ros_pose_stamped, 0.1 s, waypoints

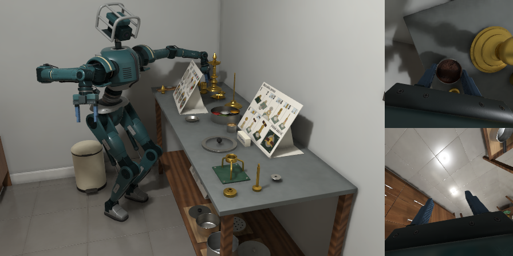R 300 -609 1002, 18 -28 -94, 94 34 7, 76. L 280 799 841, 21 4 -98, 21 -98 0, 57. Base. Camera 1450 -1740 1621, -42 81 -40, 89 46 0
right_pose: {position: {x: 0.3003, y: -0.6089, z: 1.0019}, orientation: {x: 0.569, y: 0.805, z: -0.065, w: 0.156}}
right_gripper: {position: 0.0760}
left_pose: {position: {x: 0.2799, y: 0.7992, z: 0.8409}, orientation: {x: -0.988, y: -0.105, z: -0.110, w: 0.010}}
left_gripper: {position: 0.0570}
base: {forward: 0.0000, left: 0.0000, turn_left: 0.000}

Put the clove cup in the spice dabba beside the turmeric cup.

right_pose: {position: {x: 0.2999, y: -0.6089, z: 1.0014}, orientation: {x: 0.570, y: 0.804, z: -0.070, w: 0.158}}
left_pose: {position: {x: 0.2799, y: 0.7992, z: 0.8509}, orientation: {x: -0.988, y: -0.105, z: -0.109, w: 0.010}}
left_gripper: {position: 0.0470}
base: {forward: -0.0002, left: -0.0005, turn_left: 0.000}
